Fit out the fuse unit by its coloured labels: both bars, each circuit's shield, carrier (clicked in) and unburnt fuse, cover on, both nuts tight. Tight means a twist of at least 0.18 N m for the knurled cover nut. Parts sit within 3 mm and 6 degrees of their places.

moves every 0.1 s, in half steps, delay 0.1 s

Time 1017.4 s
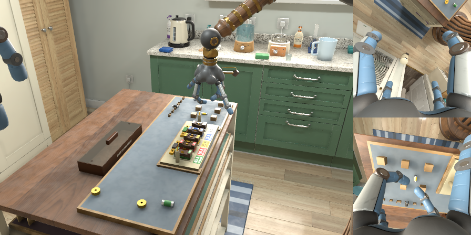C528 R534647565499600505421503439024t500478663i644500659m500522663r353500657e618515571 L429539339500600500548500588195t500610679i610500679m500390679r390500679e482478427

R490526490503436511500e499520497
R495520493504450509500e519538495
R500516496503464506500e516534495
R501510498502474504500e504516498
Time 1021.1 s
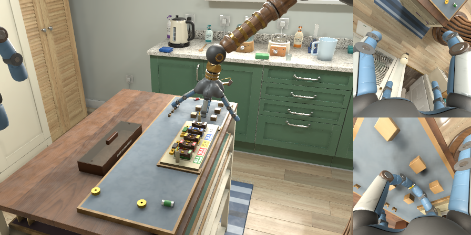C528 R531662564487599503476500403005t500488663i643500660m500513663r353500657e624529568 L429539339500600500548500588195t500610679i610500679m500390679r390500679e482478427

Ri495500504m500496496r507500506
Rt500503498i493500505m500495497r508500506
Ri493500505m500496498r508500506
Ri492500506r508500506
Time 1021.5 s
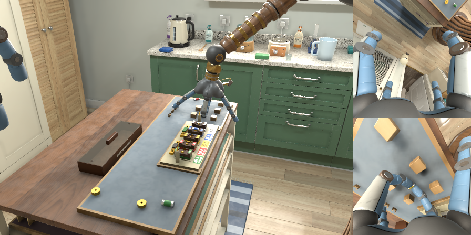C528 R531662564487599503476500403005t500488662i637500665m500512662r361500663e624529568 L429539339500600500548500588195t500610679i610500679m500390679r390500679e482478427

Ri492500505r508500505
Ri492500505r508500505
R501492498i495500503r508500505
R501480498i495500503r507500504
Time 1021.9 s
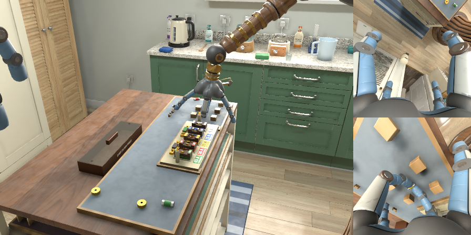C528 R531662564487599503476500403005t500488662i628500671m500512662r371500670e624529568 L429539339500600500548500588195t500610679i610500679m500390679r390500679e482478427

R500458496i495500503r507500504
R499432493500502500500
R496418470500504500500
R486418432500504500500e486456508
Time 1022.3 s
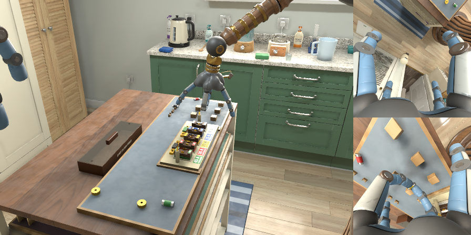C528 R531651563486599504475500403005t500488662i623500674m500512662r378500674e626524569 L429539339500600500548500588195t500610679i610500679m500390679r390500679e482478427

R477440399500504500500
R470468382500506500500
R469490372498506499500
R468498369498504499500
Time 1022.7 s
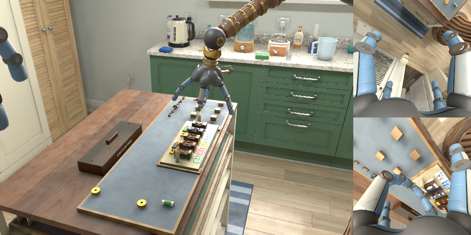C528 R526641541486599504471500404005t500488662i623500674m500512662r378500674e622519570 L429539339500600500548500588195t500610679i610500679m500390679r390500679e482478427

R470500370500504500500e426544485
R472500371500506500500e419542481
R474504384
R479514403500504500500
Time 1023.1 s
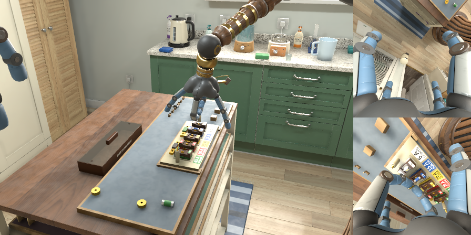C528 R519641514487599505467500406005t500488662i623500674m500512662r378500674e607528567 L429539339500600500548500588195t500610679i610500679m500390679r390500679e482478427

R485524429
R492530457500502500500
R497530477
R501524489
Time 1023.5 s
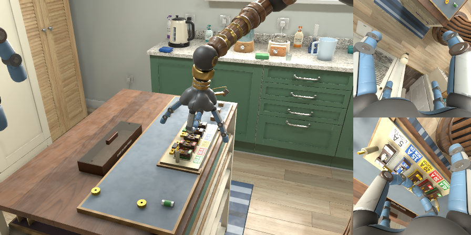C528 R515647501487599505465501406005t500488662i623500674m500512662r378500674e597538563 L429539339500600500548500588195t500610679i610500679m500390679r390500679e482478427

R502514497499502502500
R501506498
R501502498
hold
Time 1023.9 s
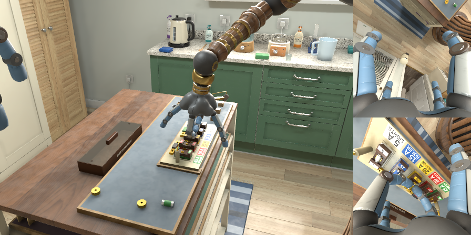C528 R515650500487599505464500407005t500488662i623500674m500512662r378500674e596541561 L429539339500600500548500588195t500610679i610500679m500390679r390500679e482478427

hold
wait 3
R500502500
R497506501500498500500
R498508499
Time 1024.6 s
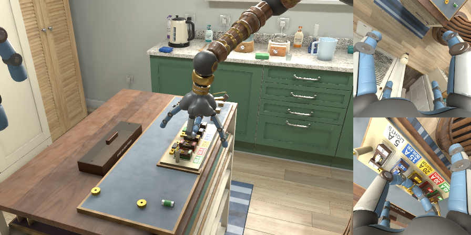C528 R515651501487599505465500407005t500488662i623500674m500512662r378500674e597541561 L429539339500600500548500588195t500610679i610500679m500390679r390500679e482478427

R501508498
R501506498
hold
hold
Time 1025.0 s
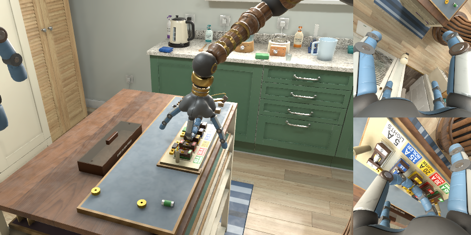C528 R515652501487599505465500406004t500488661i623500674m500512662r378500674e596542561 L429539339500600500548500588195t500610679i610500679m500390679r390500679e482478427

hold
Rt500501500m500498499
Rt500500501m500499500
Rt500499500m500501500
Rt500498500m500502500
Rt500497500m500503500
Rt500496501m500504501
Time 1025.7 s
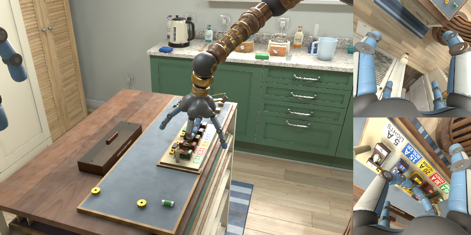C528 R515652500487599505465500406006t500487661i623500674m500513661r378500674e596542561 L429539339500600500548500588195t500610679i610500679m500390679r390500679e482478427

Rt500496501m500504501
Rt500496502m500504502
Rt500496502m500504502
Rm500501501
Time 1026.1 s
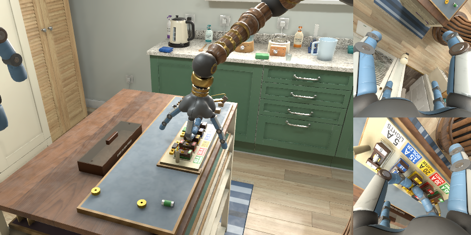C528 R515652500487599505465500406012t500485660i623500674m500517662r378500674e596542561 L429539339500600500548500588195t500610679i610500679m500390679r390500679e482478427

hold
Rm500499500
Rt500497503
R502492501t500492502i510500494m500505500r489500494
R503476499i515500490r484500490
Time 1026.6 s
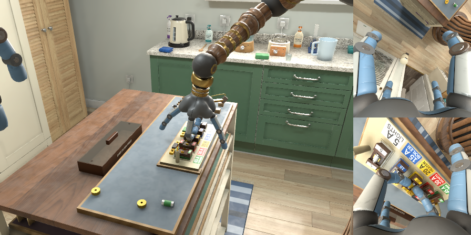C528 R515652501487599505465500406015t500483662i623500674m500517662r378500674e596542561 L429539339500600500548500588195t500610679i610500679m500390679r390500679e482478427

R504466518501496498500t500496500i516500489m500505501r484500489
R505460549502488497500i514500490m500503501r486500489
R508468583500482496500i510500492r490500492
R511484610500480496500
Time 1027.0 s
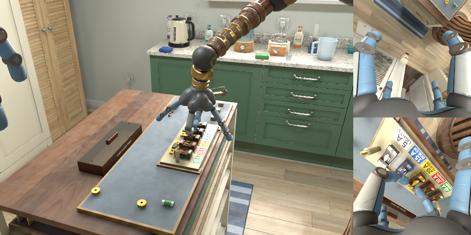C528 R515646506488599505469501405026t500476663i639500663m500522663r362500663e598536564 L429539339500600500548500588195t500610679i610500679m500390679r390500679e482478427

R512496624500478496500r496500497e531436522
R514500630501478494500i502500498
R512498629501478494500
R511496626500478496500
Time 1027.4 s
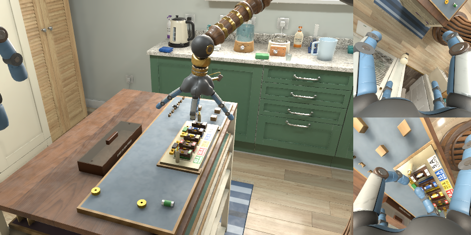C528 R518644532491600503485502401026t500477663i645500658m500523663r354500657e605522569 L429539339500600500548500588195t500610679i610500679m500390679r390500679e482477427

R511496626500478496500
R511498626500478496500
R512498624500476496500e503488502
R511498626502476497500e500496500
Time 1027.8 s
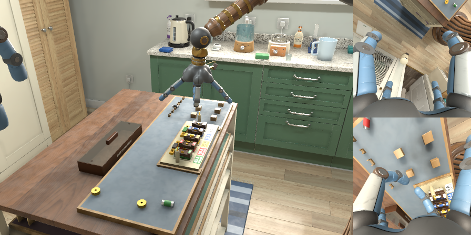C528 R521644563495600501504501400026t500477663i646500657m500523663r354500657e611515570 L429539339500600500548500588195t500610679i610500679m500390679r390500679e482478427

R511498626502478497500e489510499
R511502623500478496500e487522495
R510510609500480496500e482532492
R511526587502482497500e471542490
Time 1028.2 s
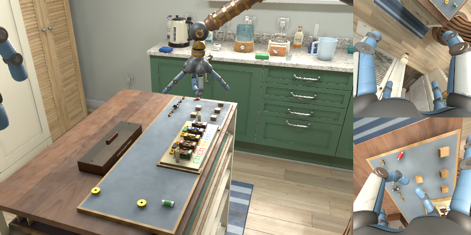C528 R523645588497600500520500402026t500477663i646500657m500523663r354500657e611517570 L429539339500600500548500588195t500610679i610500679m500390679r390500679e482477427

R507536557502486497500
R503536531503490499500
R502530513503492499500
R502522501
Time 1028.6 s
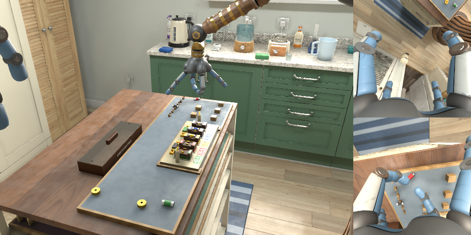C528 R524652603500600499530499405026t500477663i646500657m500523663r354500657e607525568 L429539339500600500548500588195t500610679i610500679m500390679r390500679e482478427

R499512497503498499500
R500508496
hold
hold
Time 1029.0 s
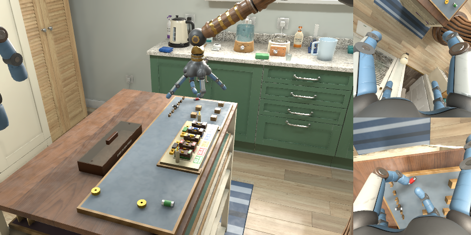C528 R524656603500600500532500405026t500477663i646500657m500523663r354500657e605528567 L429539339500600500548500588195t500610679i610500679m500390679r390500679e482478427

hold
hold
hold
hold
hold
R500496496
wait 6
R501502498
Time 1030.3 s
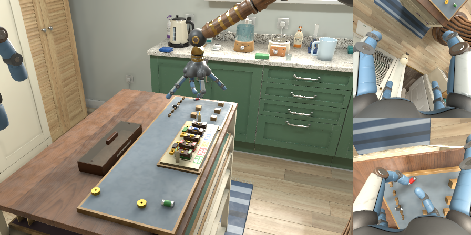C528 R524656603500600500532500405026t500477663i646500657m500523663r354500657e605528567 L429539339500600500548500588195t500610679i610500679m500390679r390500679e482478427

R503510499
R504518498
R503522499e480520491
R501520498
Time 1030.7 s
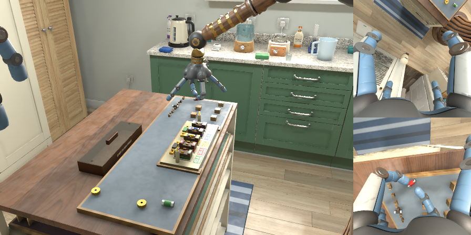C528 R525660603500600500532500405026t500477663i646500657m500523663r354500657e604531566 L429539339500600500548500588195t500610679i610500679m500390679r390500679e482478427

R500516496
R500508496
hold
hold
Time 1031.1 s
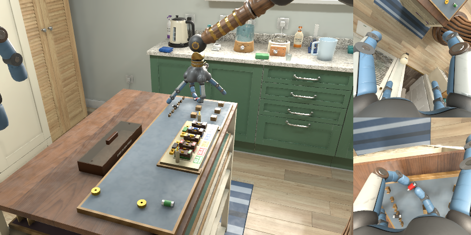C528 R524662603500600500532500405026t500477662i646500657m500522662r354500657e603533566 L429539339500600500548500588195t500610679i610500679m500390679r390500679e482478427

hold
hold
Rt500500501
Rm500501501
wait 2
Rt500505500m500495500
hold
Rt500505500
Rt500505500m500495500
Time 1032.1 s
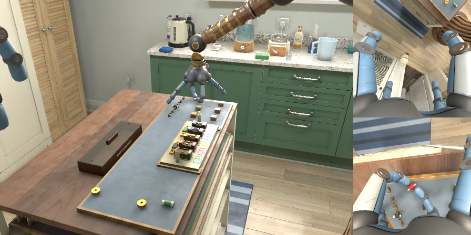C528 R524662603500600500532500405017t500482663i646500657m500519662r354500657e603533566 L429539339500600500548500588195t500610679i610500679m500390679r390500679e482478427

Rt500504500m500496500
Rt500504500m500496500
Rm500499500
Rt500501499i498500502m500498498r502500502
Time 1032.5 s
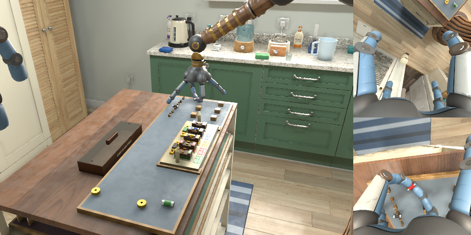C528 R524662603500600500532500405010t500486663i646500657m500515663r354500657e603533566 L429539339500600500548500588195t500610679i610500679m500390679r390500679e482478427

Rt500502498i493500506m500496497r507500506
hold
Ri492500506m500495497r508500506
Ri492500506m500496498r508500506
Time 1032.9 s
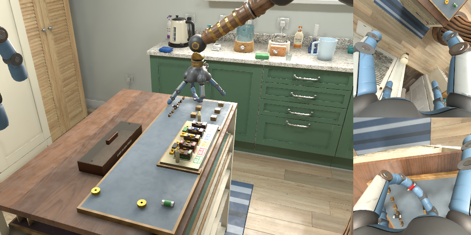C528 R524662603500600500532500405009t500487662i641500662m500515662r359500662e603533566 L429539339500600500548500588195t500610679i610500679m500390679r390500679e482478427

Ri492500506r508500506
Rt500503499i492500505r508500506
Ri492500505r508500506
R502492497i492500505r508500506
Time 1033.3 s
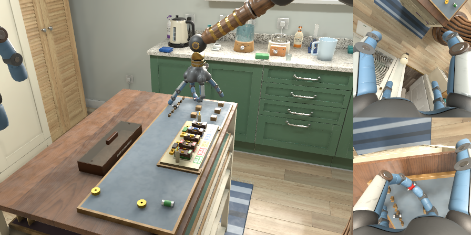C528 R524662603500600500532500405008t500486662i632500668m500514662r363500665e603533566 L429539339500600500548500588195t500610679i610500679m500390679r390500679e482478427

R502484497t500503498i492500505m500496498
R502464497
R501440494501504498500e501462510
R497434469500508500500e506452513
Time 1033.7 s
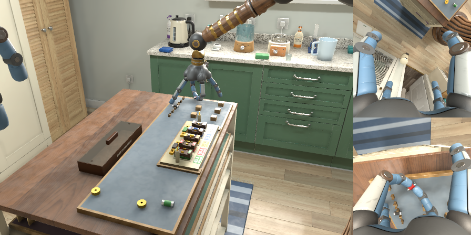C528 R524659603500600500532500405008t500487663i623500674m500515662r370500670e605530567 L429539339500600500548500588195t500610679i610500679m500390679r390500679e482478427

R492446429500514500500e507454511
R488466395498518499500e503466506
R486482382498520499500e492480502
R487496378498520499500e482490499
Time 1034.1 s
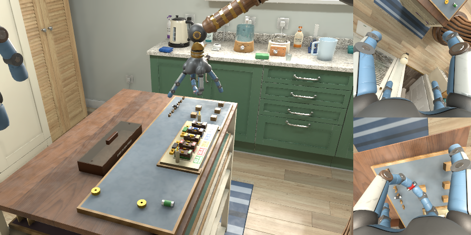C528 R522647587500600500521500402008t500487663i622500674m500514662r371500671e608518570 L429539339500600500548500588195t500610679i610500679m500390679r390500679e482478427

R487500378498518499500e474498497
R487500378498518499500e472500496
R487498378500520500500
R487498378500520500500
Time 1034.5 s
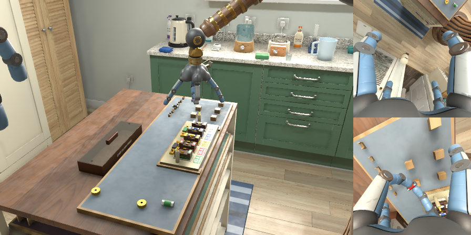C528 R519648564500600500508500400008t500487663i622500674m500514662r371500671e605516569 L429539339500600500548500588195t500610679i610500679m500390679r390500679e482478427

R488498376498520499500e462516490
R488498376498520499500e452518487
R488498378498520499500e453524485
R487498378500518500500e453532482
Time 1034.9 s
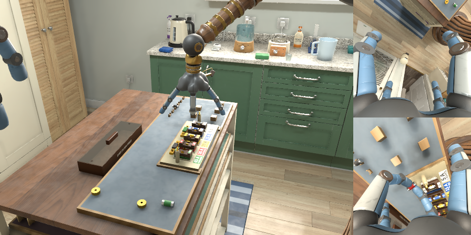C528 R516647538500600501493501400008t500487663i622500674m500514662r371500671e598518568 L429539339500600500548500588195t500610679i610500679m500390679r390500679e482477427

R487498378500518500500e446532478
R488500378498520499500
R489498386498518499500
R489498397499516502500
